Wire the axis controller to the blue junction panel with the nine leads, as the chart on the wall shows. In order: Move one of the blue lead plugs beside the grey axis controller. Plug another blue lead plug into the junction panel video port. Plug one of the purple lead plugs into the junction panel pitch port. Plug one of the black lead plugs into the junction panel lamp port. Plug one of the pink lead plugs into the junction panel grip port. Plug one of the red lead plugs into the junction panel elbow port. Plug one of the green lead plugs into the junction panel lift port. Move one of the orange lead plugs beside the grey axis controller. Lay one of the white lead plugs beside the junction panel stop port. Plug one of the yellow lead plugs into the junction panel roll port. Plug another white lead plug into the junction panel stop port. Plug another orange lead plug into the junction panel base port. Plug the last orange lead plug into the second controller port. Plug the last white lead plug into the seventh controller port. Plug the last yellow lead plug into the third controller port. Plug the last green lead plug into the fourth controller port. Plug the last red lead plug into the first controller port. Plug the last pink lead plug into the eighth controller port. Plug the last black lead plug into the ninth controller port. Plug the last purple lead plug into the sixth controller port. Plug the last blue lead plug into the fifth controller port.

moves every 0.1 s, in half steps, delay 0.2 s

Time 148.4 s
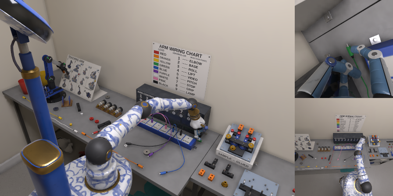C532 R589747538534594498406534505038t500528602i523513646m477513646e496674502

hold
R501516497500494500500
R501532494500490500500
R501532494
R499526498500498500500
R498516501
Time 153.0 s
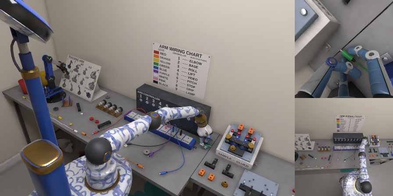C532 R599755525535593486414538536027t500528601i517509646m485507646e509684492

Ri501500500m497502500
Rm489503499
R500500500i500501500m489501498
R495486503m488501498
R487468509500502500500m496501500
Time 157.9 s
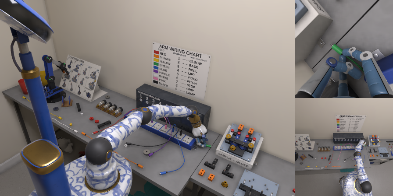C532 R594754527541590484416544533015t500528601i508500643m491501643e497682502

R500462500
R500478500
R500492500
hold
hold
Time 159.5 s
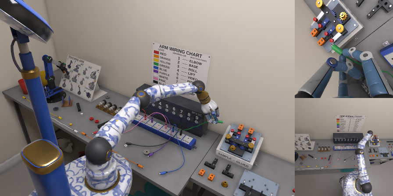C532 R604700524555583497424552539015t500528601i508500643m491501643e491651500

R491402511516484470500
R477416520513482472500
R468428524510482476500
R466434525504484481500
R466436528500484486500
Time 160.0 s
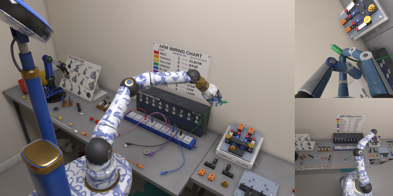C532 R602672528573566519433564536015t500528601i508500643m491501643e476635499

R471444529498484489500
R475452527495484489500
R480462523493484490500
R483468518494484492500
R488470515496484491500
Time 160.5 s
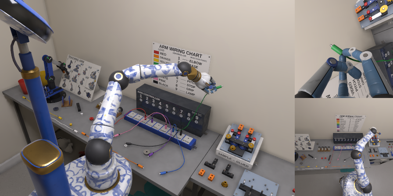C532 R594656536577556530437573525015t500528601i508500643m491501643e467627497

R490472514496486491500
R492478513493486490500
R495484511493486493500
R499492506495492496500
hold
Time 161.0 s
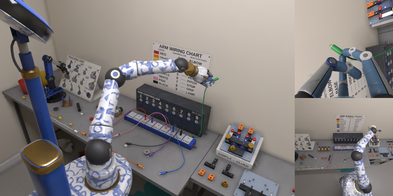C532 R591648540577552538441580512015t500528601i508500643m491501643e465622493

hold
hold
R499498498
hold
hold
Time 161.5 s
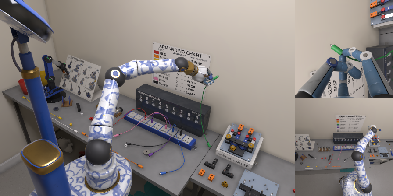C532 R591648541577551539441581509015t500528601i508500643m491501643e465622493

R500500500
hold
hold
hold
R499484503496492498500
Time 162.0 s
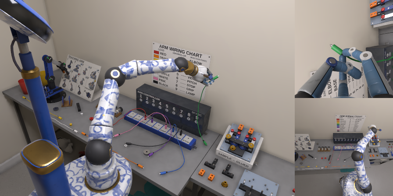C532 R591648541577551539441581509015t500528601i508500643m491501643e465622493

R499464506491486497500
R499436503489486498500
R498414504489486498500
R489410502487486499500
R482418498487486499500
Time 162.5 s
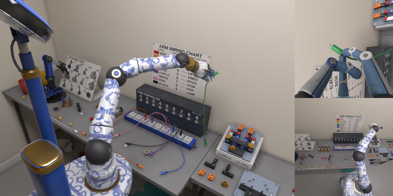C532 R591637542574553542443582498015t500528601i508500643m491501643e469619490

R472444495487484499500
R463464491487484499500
R451456487488486501500
R441440484488486501500
R429426478488484501500
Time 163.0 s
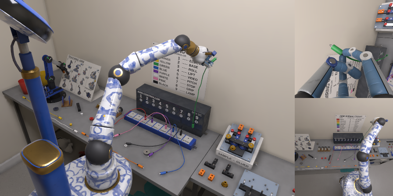C532 R583620541569557545445581480015t500528601i508500643m491501643e469614484

R420426474487484502500
R408448470487486502500
R401476468487486502500
R401492468488486503500
R406498467489488505500
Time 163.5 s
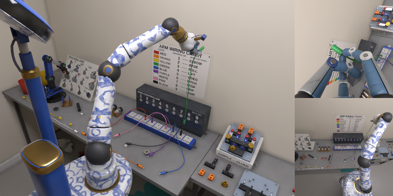C532 R563604535563562547449578465015t500528601i508500643m491501643e460606476

R406502467488488503500
R400502466488488503500
R393502463489486505500
R389502461487484506500
R393502463484484506500
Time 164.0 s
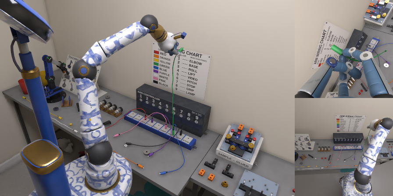C532 R533604524555568548454573450015t500528601i508500643m491501643e433600461

R401502468484484506500
R414502473486484507500
R424502476485484510500
R436500480487482509500e486498476
R444500485487482509500e493494476
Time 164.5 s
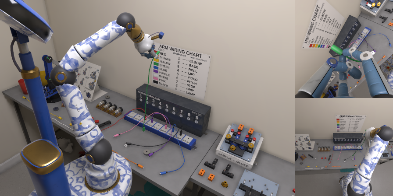C532 R506604515545576547460564435015t500528601i508500643m491501643e418604456

R455502487487482509500e502492482
R466504492487482509500e512492485
R476510497487482509500
R484516498488482508500
R493514500493490507500
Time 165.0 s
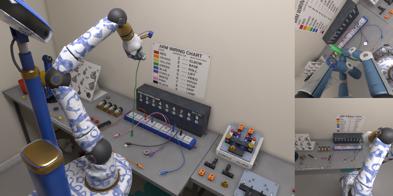C532 R493605511533583545467554423015t500528601i508500643m491501643e417602451

R497504502498496504500
R498500501
hold
hold
hold
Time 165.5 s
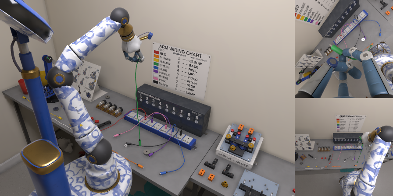C532 R491608511525587542472548417015t500528601i508500643m491501643e420601450

hold
hold
hold
hold
R498530501497492502500
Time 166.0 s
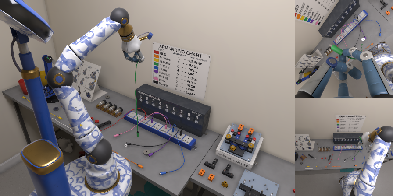C532 R491608511525587542472548417015t500528601i508500643m491501643e420601450

R497562502493484504500
R495574503492482506500e480510506
R496574501493482504500e480512513
R496576501494482506500e480516521
R494576499494482506500e486514519
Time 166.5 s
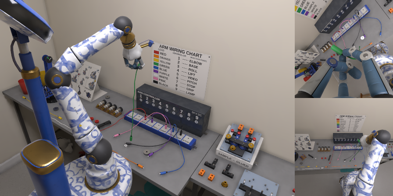C532 R490621512517590541480544412015t500528601i508500643m491501643e416603451

R494574502494480506500
R496574501494480506500
R496570501496482505500
R496560501496486505500
R496540501498490504500
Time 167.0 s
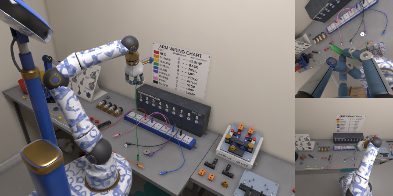C532 R488643512505592539494539408015t500528601i508500643m491501643e414604452

R499520498498494501500
R499506498
R500500500500500500500
hold
hold
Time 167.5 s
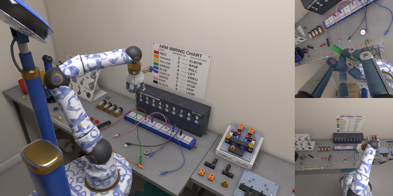C532 R487650512500593537500537407015t500528601i508500643m491501643e415604452

hold
hold
hold
hold
hold
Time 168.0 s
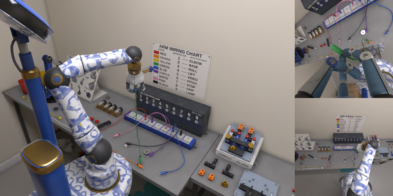C532 R487650512500593537500537407015t500528601i508500643m491501643e415604452

hold
hold
hold
hold
R501520526
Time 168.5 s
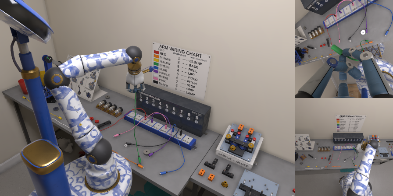C532 R487650512500593537500537407015t500528601i508500643m491501643e415604452

R501544552501496497500e514496510
R501558569502482482500e508498509
R501564577504466466500e496504512
R498564576504456456500
R499560573503448447500
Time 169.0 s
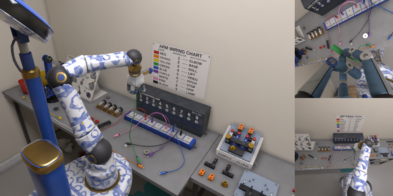C532 R488660524505592538512537408015t500528601i508500643m491501643e417603455

R498558569500446442500
R498558569496446440500
R499560570493448440500
R499560570490450439500
R498558572488452438500
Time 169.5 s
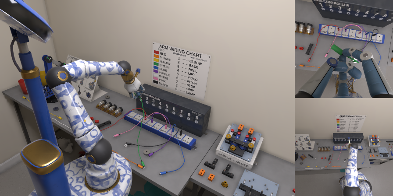C532 R488677544529585545568515429014t500528601i508500643m491501643e414608461

R498558572484452436500
R499560570479454437500
R499560570478458438500
R498560572476460436500
R498562572473462434500
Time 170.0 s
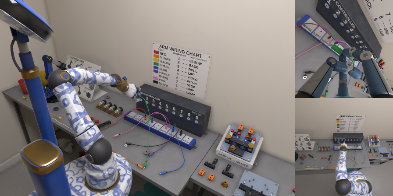C532 R488693564553568551585459467015t500528601i508500643m491501643e407622476

R498562572468466435500
R498562572466470436500
R498566572470474441500e472674541
R500572568474480450500e492672532
R502582549484488470500e509638520
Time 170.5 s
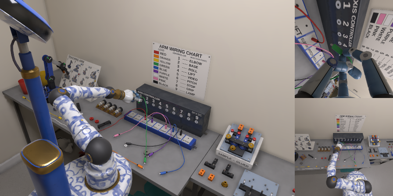C532 R489710584571546553549413510014t500528601i508500643m491501643e395662491

R500586529494492487500e515606512
R499578510e510578501
R495564496e501552494
R487538480e487528485
R480514470e476502478
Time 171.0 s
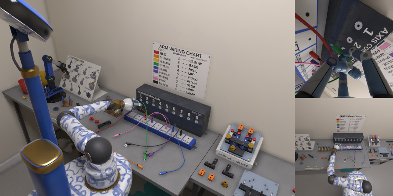C532 R489731593575538555531407522015t500528601i508500643m491501643e397689493

R485504478
hold
hold
hold
hold
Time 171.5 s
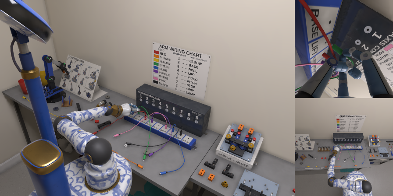C532 R486735589574538555530407522014t500528601i508500643m491501643e394690490

R505510497499500498500
R508520494
R505520497
R502516499
R499512498
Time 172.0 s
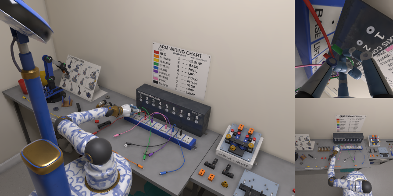C532 R487738588575537555530407523014t500528601i508500643m491501643e395693490

R499512498
R499510498
R500506500498500501500
hold
hold
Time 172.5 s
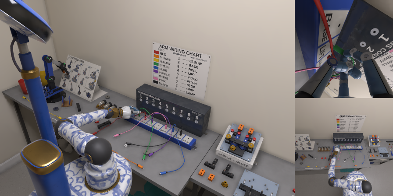C532 R486740588575537555530407522014t500528601i507504644m493505644e395694490

Ri505503499m495503499
Rt500500501i509505499m491505499
Ri509505499m491505499
Rt500500501i508504500m491504500
Ri502501502m498501502
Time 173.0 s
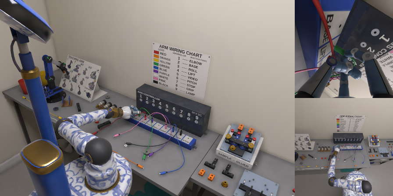C532 R486741588575538555530407523022t500529602i512507642m488508642e395694490

R500500500i498499503m502499503
Rt500500499m504497503
Ri497498502m502498502
Rm501499502
hold
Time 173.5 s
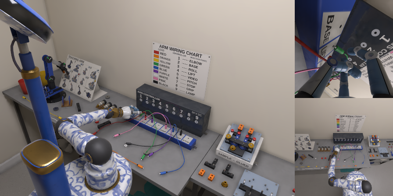C532 R486741588575538555530407523025t500528602i515508645m486508645e395694490

hold
Rt500500501
hold
hold
R480480485
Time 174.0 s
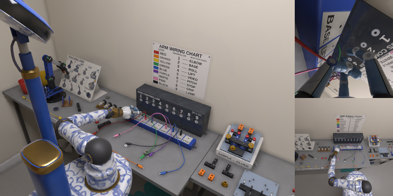C532 R486741588575538555530407523024t500529602i513507646m487508647e395694490

R463462467503504505500
R470456452516512520500
R488460446529522536500
R501468448537532548500
R510476457541538554500
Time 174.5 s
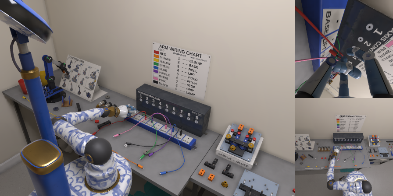C532 R481734582574540555537409517024t500529602i513507646m487508647e388686485

R514480464541540554500
R513482465540542553500
R511484466537544552500
R511484466536546550500
R513486465535550549500
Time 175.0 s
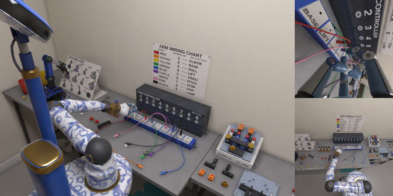C532 R482727569567557547574445461024t500529602i513507646m487508647e390658485

R513486465534552547500
R512486468533554545500
R513490465532556544500
R513490465531558542500
R513490465528560541500
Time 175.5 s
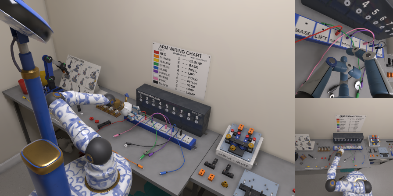C532 R485724559558572538556498417024t500528602i513507646m487508647e393650484

R513492465526560538500
R513494465525562537500
R513494465522566536500
R513496465521566534500
R513498465520568533500
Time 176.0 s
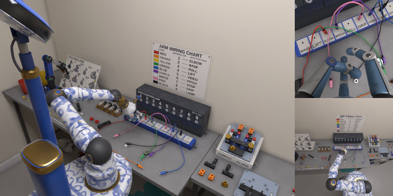C532 R488722549548584527495533406024t500529602i513507646m487508647e396647486

R513498465518570531500
R513500465516570528500e517506518
R513500465513572527500e519510521
R513502465511572524500
R513504465510574522500
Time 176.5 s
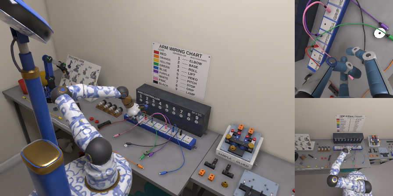C532 R491722539535592515430536439024t500529602i513507646m487508647e401647491

R511506463507574522500
R513506465505574521500
R514506467502576518500e528516527
R511508466500578514500e525522527
R511510466499578513500e530518526
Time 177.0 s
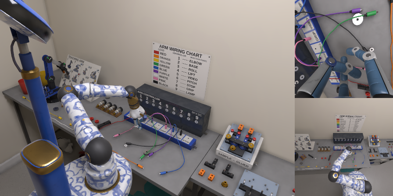C532 R494723529521598502402521505024t500529602i513507646m487508647e408649497

R513510465498576511500e534516525
R514510467494576509500e534520525
R512512468493576507500e534524525
R510514469491576504500e533526524
R511514466488578503500e534528523
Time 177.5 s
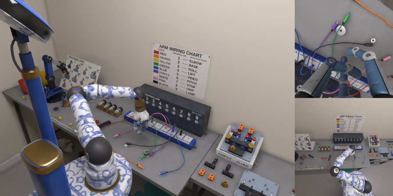C532 R497726519507599488430513570024t500529602i513507646m487508647e417654504

R512516468487578502500
R512520471484576498500
R510526472481574496500
R509534477479572495500e538550520
R506548484481566493500
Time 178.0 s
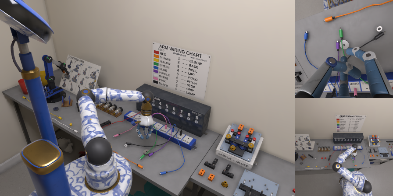C532 R500731510493597475496524597024t500528602i513507646m487508647e426663509

R505558489482556495500
R504560495489536495500
R501554497496514498500
R499532498500504500500
R500510500
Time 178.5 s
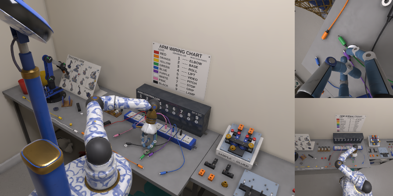C532 R501746506483593466542538582024t500529602i513507646m487508647e433675512

hold
hold
R493498490513510491500
R487500480524522482500
R482504476527526482500e449494486
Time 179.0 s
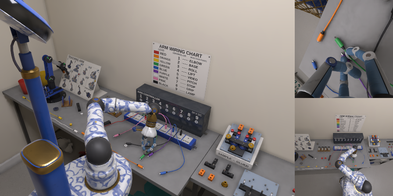C532 R501748506483593468544536582024t500529602i513507646m487508647e431675512

R484512480524522486500
R492522488513512491500
R498526497505504497500
R501516502
hold
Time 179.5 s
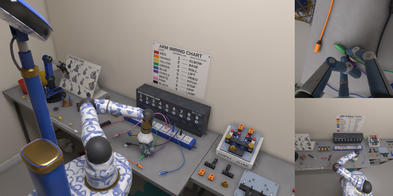C532 R497751502491599489562514577024t500528602i513507646m487508647e423675509

R500500500
hold
hold
Ri490495497m508495498
Ri485492492m515491491
